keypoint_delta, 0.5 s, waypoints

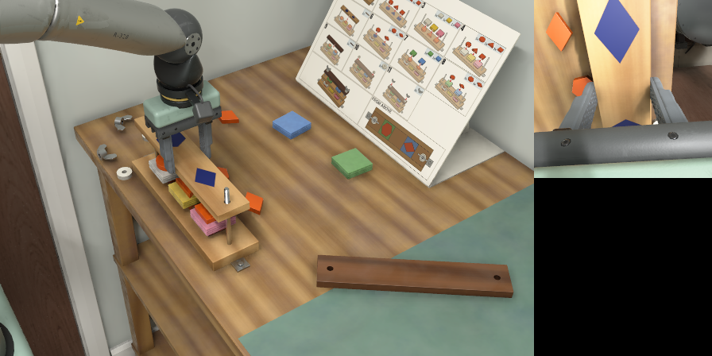R -132 730 908, 0 100 0, -84 0 -54, 55. Camera 1662, 0 65 76, 100 0 0

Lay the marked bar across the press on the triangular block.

R501540501489501495506500505
